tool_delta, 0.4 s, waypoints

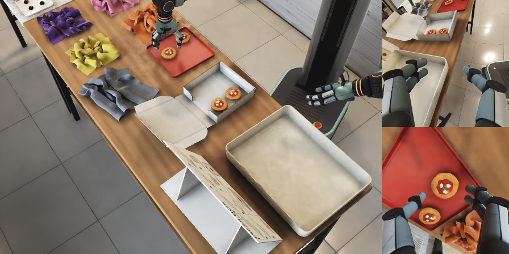R -134 1273 1312, 0 100 0, -100 0 7, 77, tips 0 -48 145, 12 46 146, -12 46 147. L 425 1178 943, -74 60 31, 56 29 78, 69, tips 0 44 146, 12 -42 146, -12 -43 147. Base. Camera 2133, -2 82 56, 100 3 0

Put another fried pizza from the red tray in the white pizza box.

R504495540500500500501t500500500i500500500m500500500 L500500500500500500501t500500500i500500500m500500500 B500500500
